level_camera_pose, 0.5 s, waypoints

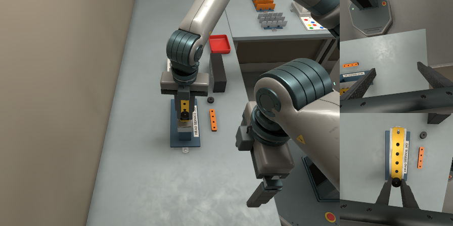R 18 588 441, 0 100 0, 99 0 -12, 26. L 146 483 201, 0 100 0, -1 0 -100, 128. Base. Camera 729, -4 79 61, 100 5 0
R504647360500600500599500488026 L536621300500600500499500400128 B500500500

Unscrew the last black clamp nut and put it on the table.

R504647360500600500537500593000
